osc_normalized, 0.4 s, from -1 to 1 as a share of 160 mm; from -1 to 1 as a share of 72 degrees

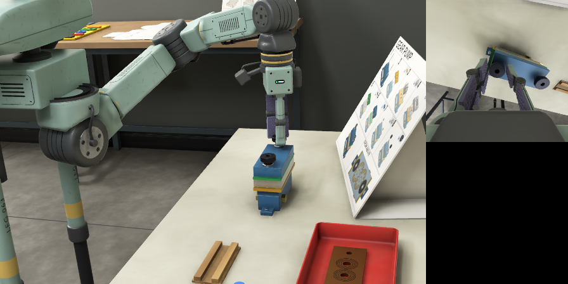R 649 111 984, 0 0 -100, 33 -94 0, 36. Base. Camera 920 -1076 1406, -31 89 -34, 95 31 -7

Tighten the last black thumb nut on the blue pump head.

[0.000, 0.000, 0.000, 0.000, 0.000, 0.659, 0.40, 0.000, 0.000, 0.000]
